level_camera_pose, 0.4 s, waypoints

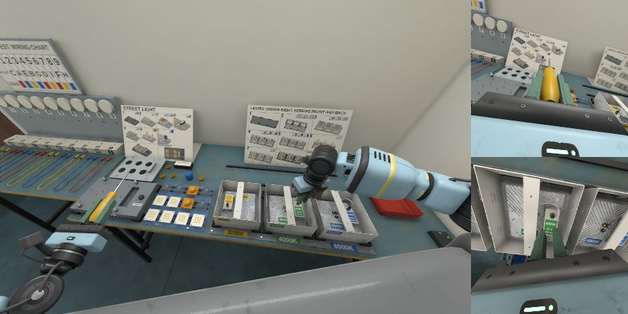R 256 524 338, -1 100 0, 97 1 25, 13. L -387 417 255, 4 -1 100, 100 0 -4, 26. Base. Head -8 42. Camera 639, 0 67 74, 100 0 0
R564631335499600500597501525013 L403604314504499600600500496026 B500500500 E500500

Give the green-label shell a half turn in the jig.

R575632333499600500599501488013 L403604314504499600600500496000 E499499
